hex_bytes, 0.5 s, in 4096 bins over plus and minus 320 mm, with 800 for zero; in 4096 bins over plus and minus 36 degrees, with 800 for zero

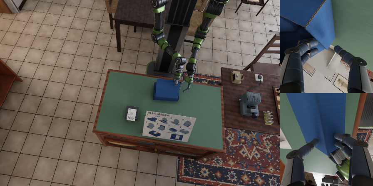R 425 1630 890, -1 99 -15, 12 15 98, 39, tips 0 -28 146, 12 28 146, -12 28 147. L 507 1714 858, -56 52 -65, 82 46 -34, 39, tips 0 28 145, 12 -29 147, -12 -28 146. Base. Camera 1797, 5 90 43, 100 -5 0

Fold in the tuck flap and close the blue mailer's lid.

80681080C96A7ED7E3B228008008008008008008007FA7FE800800800800800800B53800800800800806803800800800800800800
